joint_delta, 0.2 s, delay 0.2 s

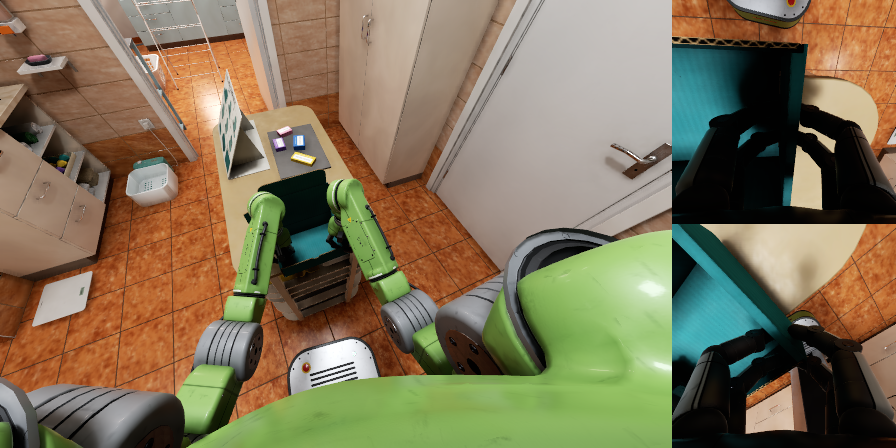R joints -11 -29 75 63 126 140 -102, 439 -127 927, 0 0 -100, -51 -86 0, 9, tips 18 -13 142, 18 12 143, -18 14 143, -18 -8 141. L joints -18 -18 70 51 45 -133 -15, 464 91 899, -2 8 -100, -15 98 9, 3, tips 19 11 144, 18 -8 142, -18 -9 142, -18 10 143. Torso joints 766. Base. Head -14 57. Camera 100 -17 1599, 53 -13 -84, -24 -97 0

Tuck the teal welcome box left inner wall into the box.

R455598453454496507598491t501518490i499473484m499472483r499522487 L558606433461483520371497t500479487i500526485m500526485r500468479 B500500500
